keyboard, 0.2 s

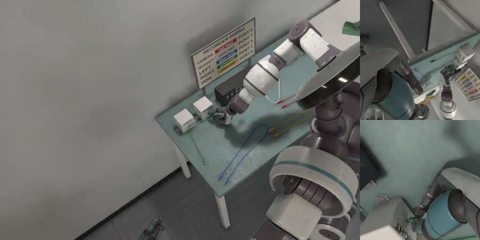R -103 1510 1159, -86 30 42, 23 95 -21, 0, tips 24 46 153, 24 71 154, 9 56 80. L -358 1345 500, 52 -41 75, -20 -91 -36, 11, tips 21 -36 153, 23 -80 155, 9 -54 93. Base. Camera 1560, -15 79 60, 98 19 0

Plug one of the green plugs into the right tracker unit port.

R> a1 f1 L> x1
